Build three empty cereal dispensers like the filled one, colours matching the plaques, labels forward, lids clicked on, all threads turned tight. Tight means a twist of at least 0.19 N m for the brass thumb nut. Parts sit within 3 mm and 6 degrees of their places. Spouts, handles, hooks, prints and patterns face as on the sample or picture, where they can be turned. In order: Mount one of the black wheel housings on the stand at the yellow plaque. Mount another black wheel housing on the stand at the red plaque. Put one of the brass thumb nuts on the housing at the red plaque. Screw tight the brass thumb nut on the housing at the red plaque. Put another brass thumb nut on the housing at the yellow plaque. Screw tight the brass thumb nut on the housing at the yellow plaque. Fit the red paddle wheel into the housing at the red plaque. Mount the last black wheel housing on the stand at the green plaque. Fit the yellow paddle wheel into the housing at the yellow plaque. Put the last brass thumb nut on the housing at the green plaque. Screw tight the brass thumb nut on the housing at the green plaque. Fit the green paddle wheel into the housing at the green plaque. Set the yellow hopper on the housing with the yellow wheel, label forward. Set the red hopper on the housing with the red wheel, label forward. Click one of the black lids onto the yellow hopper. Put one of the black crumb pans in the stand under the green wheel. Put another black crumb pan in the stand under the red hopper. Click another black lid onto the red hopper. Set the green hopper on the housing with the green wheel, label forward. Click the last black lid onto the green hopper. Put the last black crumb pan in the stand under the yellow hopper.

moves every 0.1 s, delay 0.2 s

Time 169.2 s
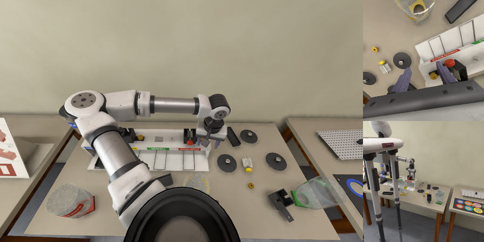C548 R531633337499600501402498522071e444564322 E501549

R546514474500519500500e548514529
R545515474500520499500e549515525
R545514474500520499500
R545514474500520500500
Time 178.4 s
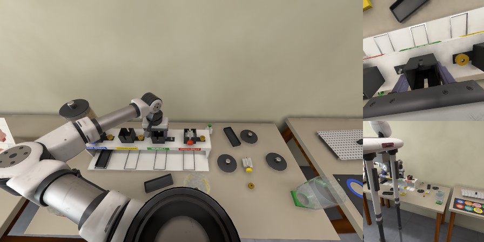C548 R471645357499600501400499499061e418572286 E501549

hold
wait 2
R500490501
R500478501
R501466500500498500500
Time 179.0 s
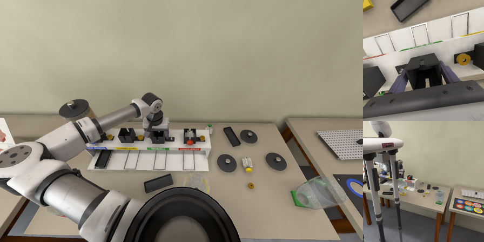C548 R471645357499600501400499499073e417572286 E501549

R503462499500495500477
R512465496499490500500
R524473494499485500500
R538483491500482500500
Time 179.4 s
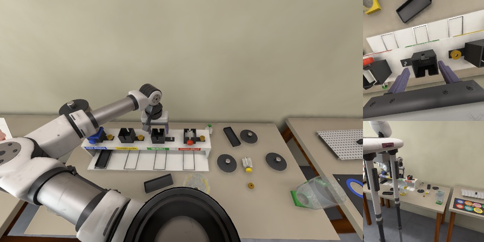C548 R472633357499600501400499496073e418566285 E501549

R547492488500482500500
R552499486500482500500e514497528
R552504486499481500500e518497532
R552507487499480499500e520498533
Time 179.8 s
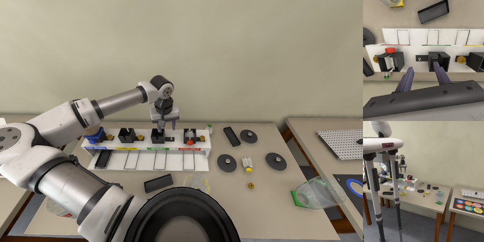C548 R488625353499600501404499471050e423560295 E501549

R552509487500480499500e524499535
R552511486500480500500
R551513486500480500500
R551514487500480499500
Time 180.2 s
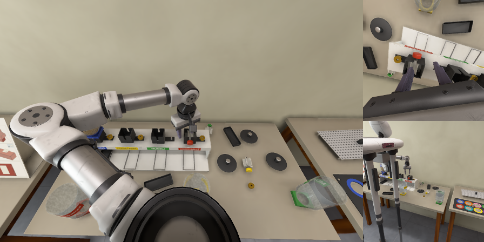C548 R507628349499600501414499449050e429559305 E501549

R550515487500480499500
R550516486499480500500
R550517486500480500500
R550518487500480500500
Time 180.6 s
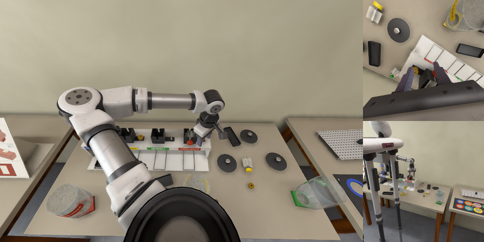C548 R528633344499600501432500427050e443560320 E501549

R549519487500480499500
R548520487500480499500
R548521487500480500500
R547522487500480500500
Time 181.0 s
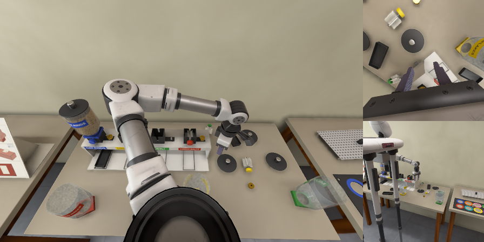C548 R549641338499600500455500411050e462563334 E501549

R547524487500480500500
R546526487500481500500
R544528488500481500500
R540529489501481499500
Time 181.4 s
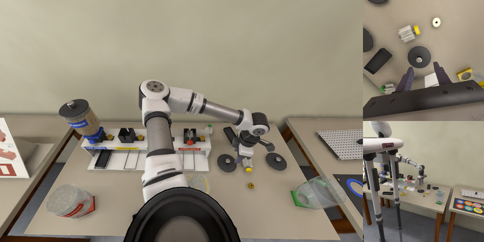C548 R568650334499600500482500402050e482569342 E501549

R534528490501482499500
R525524493500483500500
R516518496500480500500
R508510498500466500500
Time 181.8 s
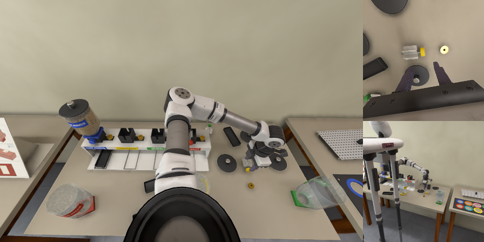C548 R585661329499600500508501400050e501578344 E501549

R503503500501452500500e500513499
R501500501501443500500
R500500500501441500500
R500500500500441500500
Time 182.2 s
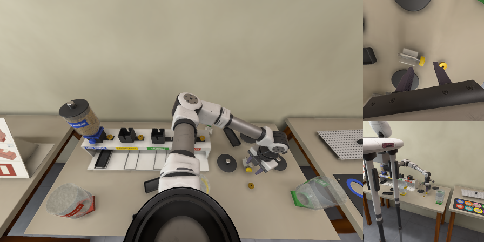C548 R589667328499600500551501414050e505583344 E501549

R500499500500445500500
R500499500500464500500
R500500499500485500500
hold
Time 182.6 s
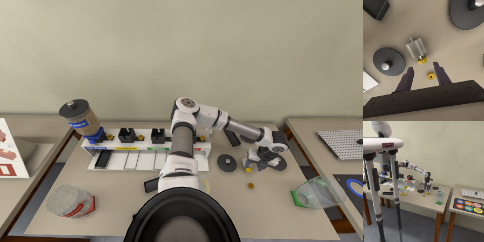C548 R590667328499600500598501479050e504588344 E501549

hold
R499509502
R499519503
R499526502501501500500
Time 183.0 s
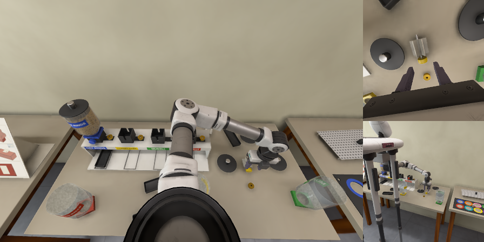C548 R590667328499600500600501492050e504589343 E501549

R499527500
R500524500
R500517500
R500509500
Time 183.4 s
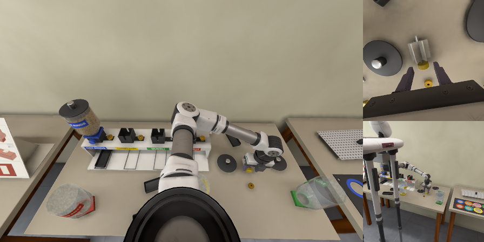C548 R589677329499600501600501491050e505594343 E501549

hold
hold
R500500500500500500475
hold
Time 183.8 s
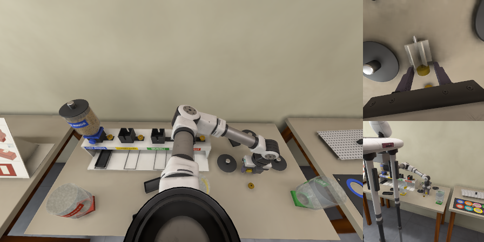C548 R589680329499600501600501491050e505595342 E501549

hold
hold
hold
hold
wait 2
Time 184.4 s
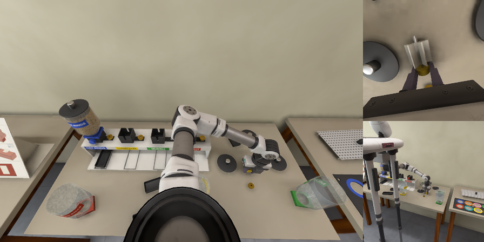C548 R589680329499600501600501491028e505595342 E501549

R500489500
R499476500
R496461501
R490453500
R481449500
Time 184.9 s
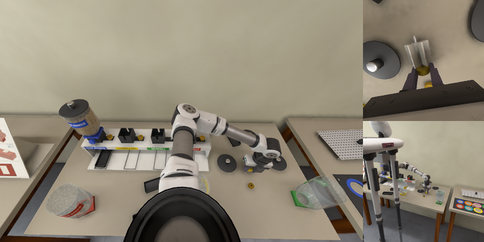C548 R589676329499600501600501491028e504593343 E501549

R471451499
R462457499499499501500
R456463499
R452468500
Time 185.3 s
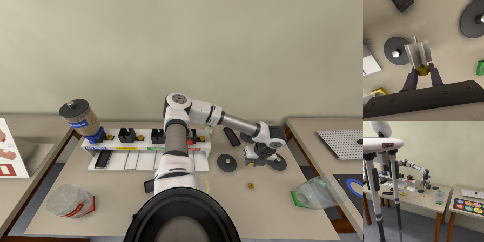C548 R580654328499600501600501491028e491579344 E501549

R449472500500499501500
R447476501
R445479502
R445482502500499501500e441489471
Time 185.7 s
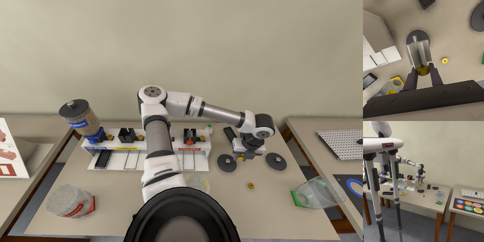C548 R560641328498600501600502492028e469570338 E501549

R444484502e443493466
R444486503500499501500
R443487504500498501500
R443489504
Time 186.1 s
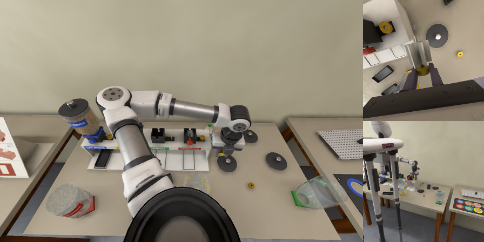C548 R537633328498600501600502493028e446566324 E501549

R443490505
R443491506500499501500
R443492506500498501500
R443493507e469502443
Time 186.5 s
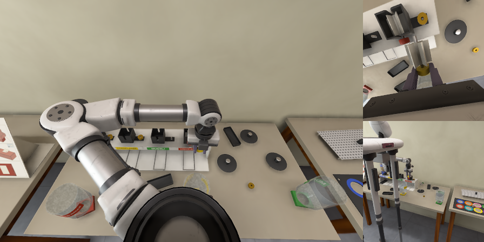C548 R516630329498600501600503495028e431564308 E501549

R443494508501499501500e475504445
R442496509501499501500e481504448
R442496510e485502451
R443497511500498501500e490504459
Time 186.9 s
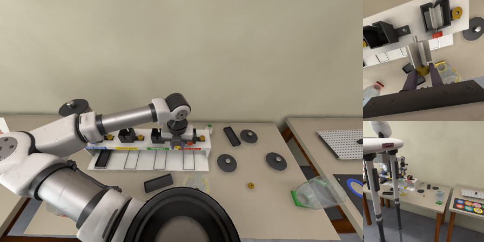C548 R490626332497600501600503497028e416565279 E501549

R443498512e493503464
R443499513
R443499514500499501500
R444501516
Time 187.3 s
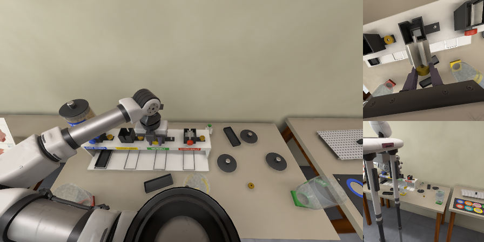C548 R469625336496600501600504499028e413566267 E501549

R445503517
R449505518
R455507517501499501500
R466510513
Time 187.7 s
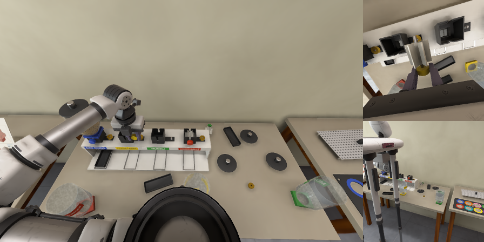C548 R446626341496600500600504500028e412567259 E501549

R478511508
R490508504
hold
hold
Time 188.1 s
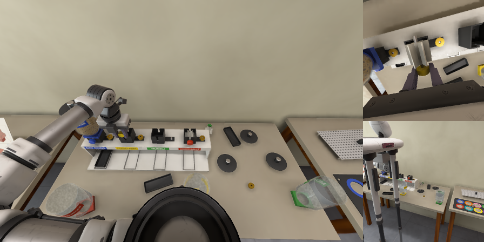C548 R431630346495600501600505501028e412570259 E501549

hold
hold
R500503499
R500507499
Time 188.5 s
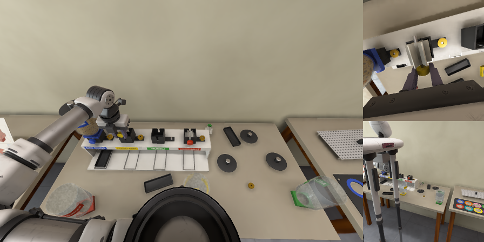C548 R430630347495600501600505501028e412570259 E501549

R500513499
R501516500
R501518500
R500518500
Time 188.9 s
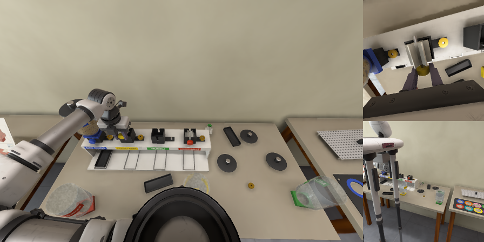C548 R431635346495600501600505501028e412572259 E501549

R500519500e499514502
R500518500
R501516500
R500512500
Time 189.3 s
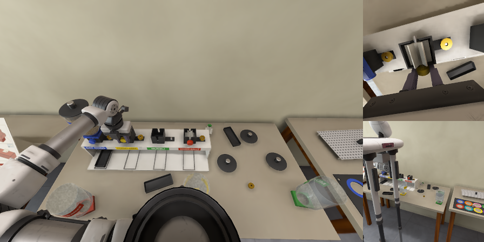C548 R431641346495600501600505501028e412575259 E501549

R500507500
hold
hold
R502501500499500500500
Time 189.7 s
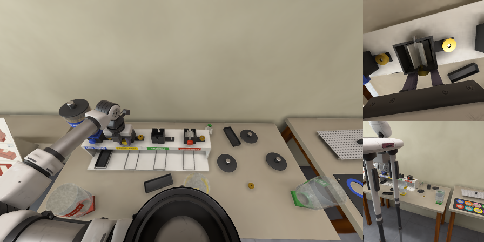C548 R430645346495600501600505501028e412578259 E501549

R503501500499499500512
hold
hold
hold
R502501500
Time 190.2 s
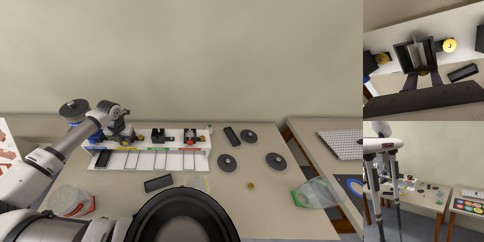C548 R431645346495600501600505502028e412578259 E501549

hold
hold
hold
hold
hold
